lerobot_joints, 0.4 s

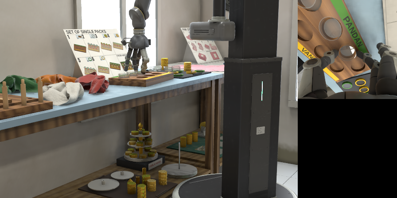R joints -55 39 -19 118 20 31 6, 422 294 62, 0 0 -100, 100 3 0, 55, tips 0 -40 176, 30 95 176, 0 38 178, -30 95 176. Torso joints 794. Base. Camera -1518 1248 277, 87 -45 -17, -46 -89 -1
{"j1.pos": -55.3, "j2.pos": 39.4, "j3.pos": -18.9, "j4.pos": 118.1, "j5.pos": 19.9, "j6.pos": 30.7, "j7.pos": 5.6, "grip.pos": 36, "thumb_x.pos": 0.0, "thumb_y.pos": -40.2, "thumb_z.pos": 176.0, "index_x.pos": 30.3, "index_y.pos": 94.8, "index_z.pos": 176.5, "middle_x.pos": 0.0, "middle_y.pos": 38.1, "middle_z.pos": 178.0, "ring_x.pos": -30.3, "ring_y.pos": 94.8, "ring_z.pos": 176.4, "t1.pos": 793.6, "forward.pos": 0.0, "left.pos": 0.0, "turn_left.pos": 0.0}

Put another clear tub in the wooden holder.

{"j1.pos": -56.8, "j2.pos": 36.3, "j3.pos": -20.9, "j4.pos": 118.7, "j5.pos": 17.1, "j6.pos": 33.9, "j7.pos": 6.2, "grip.pos": 52, "thumb_x.pos": 0.0, "thumb_y.pos": -52.3, "thumb_z.pos": 176.0, "index_x.pos": 30.3, "index_y.pos": 119.4, "index_z.pos": 161.9, "middle_x.pos": 0.0, "middle_y.pos": 50.7, "middle_z.pos": 178.0, "ring_x.pos": -30.3, "ring_y.pos": 119.4, "ring_z.pos": 161.9, "t1.pos": 793.6, "forward.pos": -0.1, "left.pos": 0.0, "turn_left.pos": 0.0}
